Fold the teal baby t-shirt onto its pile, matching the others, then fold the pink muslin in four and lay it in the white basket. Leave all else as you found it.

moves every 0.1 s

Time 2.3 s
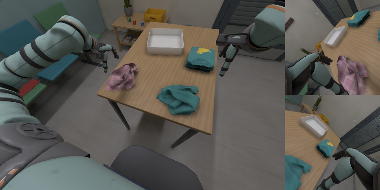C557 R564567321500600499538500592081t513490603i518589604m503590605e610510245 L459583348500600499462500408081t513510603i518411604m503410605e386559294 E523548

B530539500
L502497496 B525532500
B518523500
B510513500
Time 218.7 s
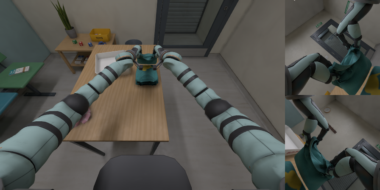C554 R519599402485577562473437572003t513528606i518544606m503544607e571590296 L495599403517577562471564429001t513471605i518457606m503458606e437586300 E500548

R500506494 L500506493
R500506494502500500500 L500506493501500500500
R500505493 L500505494502499500500
R500505493502500500500 L499504493
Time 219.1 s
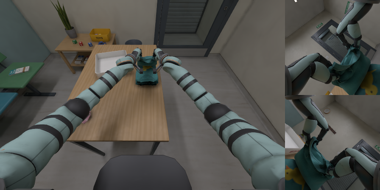C554 R519602400484576563473435571003t513528606i518544606m503544607e571594293 L496603400517576563472565430001t513471605i518457606m503458606e437590297 E500548

R500505493 L500504493502500500500
R500504493502501500500 L499505493502500500500
R500504493 L500504493502500500500
R500504493502500500500 L500504493
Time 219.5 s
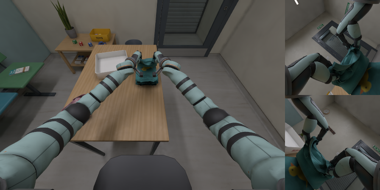C554 R519606397485574566474433569003t513528606i518544606m503544607e571598290 L496605398517574565472567431001t513471605i518457606m503458606e436594295 E500548

R500505493502500500500 L500504493502499500500
R499504493502500500500 L500505493502499500500
R499505493502501500500 L500505493502500500500
R500505493502501500500 L499506493502500500500i496527485
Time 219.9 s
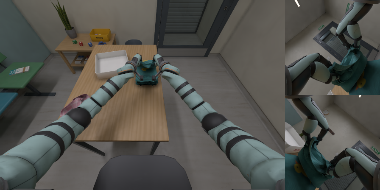C554 R519608395485572568474431568003t513528606i518544606m502544607e570601287 L495608395516572567472569433001t513471605i518457606m503458606e437598292 E500548

R500506493 L499506493
R500505493502500500500 L500505493502499500500
R500506493502500500500 L500505493
R499506493502500500500 L500506492502500500500
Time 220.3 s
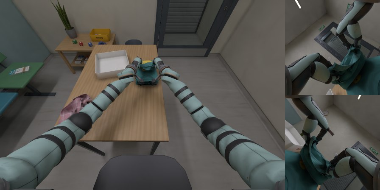C554 R519611392486570570474430566003t513528606i518544606m502544607e569605284 L495611393516571569473570434001t513472605i518457606m503458606e437602288 E500548

R499506492502501500500 L500506492502500500500
R500505492502501500500 L499505493502500500500
R500506493502500500500 L499506493502500500500
R500507494502500499500e498504495 L500507493502499500500e503506494
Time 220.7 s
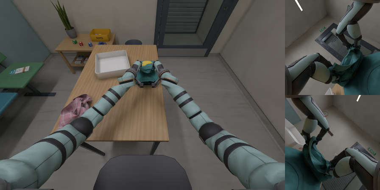C554 R519615390486569572475428564003t513528606i518544606m502544607e568608280 L495615390515569571473572436001t513472605i518457606m503458606e438606285 E500548

R500507494502501500500e497505494 L500507494502499500500
R500507493503501500500e495507492 L500507494503500500500
R500507493e493507492 L500507493503500500500
R500507493502500500500 L500506493502499500500
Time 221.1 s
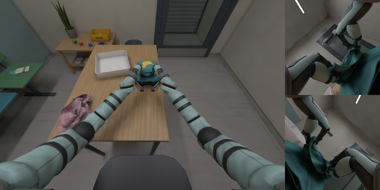C554 R519619387487566574475426562003t513528606i518544606m502544607e566612277 L495619388515566574473574439001t513472605i518457606m503458606e440609281 E500548

R500506494502500500500 L499507494
R500507494502500500500 L500507494502500500500
R499507495 L500507494
R500507495501501500500 L499506495
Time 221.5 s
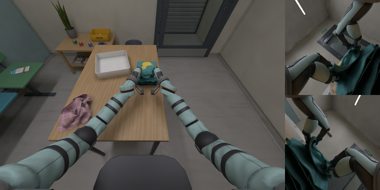C554 R519622386487565575475425561003t513528606i518544606m502544607e564614273 L495622386515564575473576440001t513472605i518457606m503458606e442612278 E500548

R500504496 L499504497
L499501498
hold
R500499500
hold
R500499499t505540478i497474486 Lt504462480i496526485
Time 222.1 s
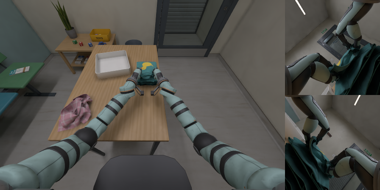C554 R519623385487564576475424560003t513529606i518544606m502544607e562615272 L495623386515564575474576440001t513471605i518457606m503458606e442612277 E500548

R500498498t503529487i498483492m502491494 L499498498t503472487i498516492m501506495
R500497497t501507496i500503499m501506497 L499497497t500493496i499498498m501492498
R500496496t500491499i500515499m500518500 L500496496501499500500t499509500i500485500m501480501
R500495496t499488499m499515499 L500495496t499513500i500485499m501484500
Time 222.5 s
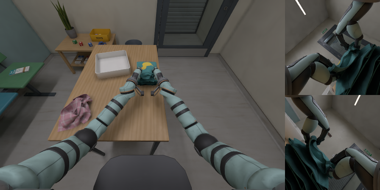C554 R519622384487564576475424560009t513529604i518549606m504551606e563615271 L495622384514564575474576440007t513470604i518451606m503450606e442613276 E500548

R501495496t499486499i499515498m499513499 L499495496500500500500t499515500i500484498m500487499
R500495496t500493500i500508500m500504499 L499495496t500507500i500493499m500496498
R500496496i500503500m500500499 L500495496i500498500m500499499
R500495496i500499501 L500496496
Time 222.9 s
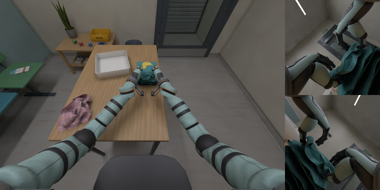C554 R519621383488564576475424560032t513517604i518562605m503561605e564616271 L495621383514564575474576440032t512483604i518438605m504439605e441613276 E500548

R500495496m500499500 L500496496
R500496496t500501500 L499495496t500499500i500501500
R500496495 L499496495
R500496494 L500497494
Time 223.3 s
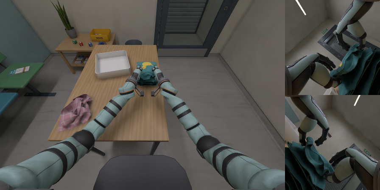C554 R519620381487564576475424560031t513517604i518561606m503561605e565616270 L495620381514564575474576440031t512482604i518439605m504439605e440614275 E500548

R500497493 L500497493
R500498491 L500497491
R500498490 L500498490
R500498490 L499498490
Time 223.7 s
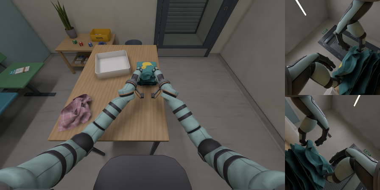C554 R519620378488564576475424560031t513518604i518561606m503561605e566618267 L495620378514564575474576440031t513482604i518439605m504439605e438615272 E500548

R500498490 L499497490
R499497490 L500497490
R499498490 L500498490
R500498490 L500498490
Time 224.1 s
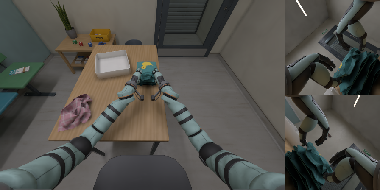C554 R519619374488564576475424561031t513518604i518561606m503561605e567619264 L495619374514564575474576440031t513482604i518439605m504439605e437617270 E500548

R500498490 L500498490
R499498490 L500498490
R499498491 L500498490
R500497490 L499498490
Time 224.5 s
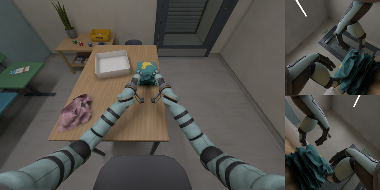C554 R519619370488564576475424560031t513518604i518561606m503561605e568620261 L495619370514564575474576440031t513482604i518439605m504439605e436618266 E500548

R504493486 L496493487
R508490483e516501491 L492489483e485502493
R513488481 L487487481
R517487481 L482487481
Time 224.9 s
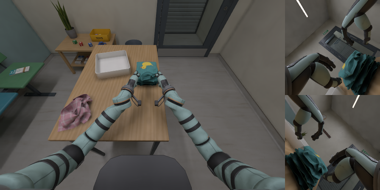C554 R523615362487564576475424560031t513518604i518561606m503561605e574621256 L491615363514564575474576440031t513482604i518439605m504439605e431620263 E500548

R521487481 L478488481
R522488482 L476488483
R515492489 L484492489
hold
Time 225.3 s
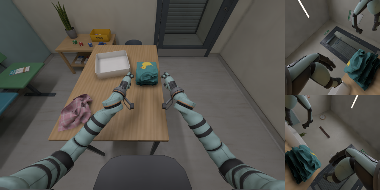C554 R531611357487564576475424560031t513518604i518561606m503561605e583620252 L483611357514564575474576440031t513482604i518439605m504439605e422620258 E500548

hold
hold
hold
R500498498
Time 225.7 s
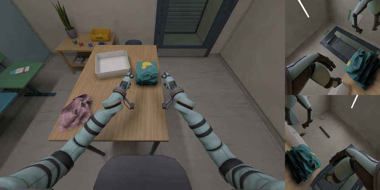C554 R531611357487564576475424560031t513518604i518561606m503561605e583620251 L483612357514564575474576440031t513482604i518439605m504439605e422620258 E500548

R497499501499501500500
R493501509497502500500
R489502514496503501500
R488503514496504501500
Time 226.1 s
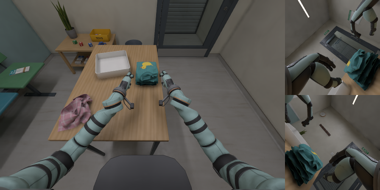C554 R528612361489567573478426564031t513518604i518561606m503561605e578621255 L483611357514564575474576440031t513482604i518439605m504439605e422620258 E500548

R489503514496505501500
R489502514495505501500
R489501513495504501500e484496517
R489502513495504501500e490493519
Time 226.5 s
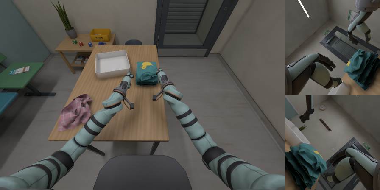C554 R523615368493573568484431571031t513518604i518561606m503561605e570620261 L483611357514564575474576440031t513482604i518439605m504439605e422620258 E500548

R490503513497503500500e493493518
R493503512e497493515
R495504510e500494512
R496504509e501494512
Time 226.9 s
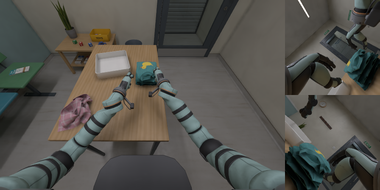C554 R520617373495574567485433573031t513518604i518561606m503561605e568617267 L483611357514564575474576440031t513482604i518439605m504439605e422620258 E500548

R496504509e500494512
R496504510500500501500e499493512
R497505508e500494510
R498505504500500500500e502495507
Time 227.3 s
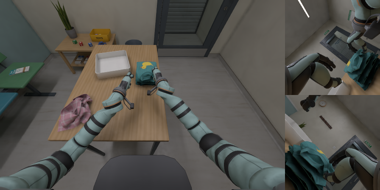C554 R518620377494574567486433573031t513518604i518561606m503561605e568615272 L483611357514564575474576440031t513482604i518439605m504439605e422620258 E500548

R500505501
R500504500
R500506500
R500506501
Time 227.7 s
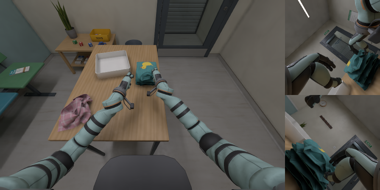C554 R518623378494574567486433573028t513520604i518561606m503561605e568614273 L483611357514564575474576440031t513482604i518439605m504439605e422620258 E500548

R500505501
Rt500497501
Rt500496501
R500500499t500495501
Rt500494501
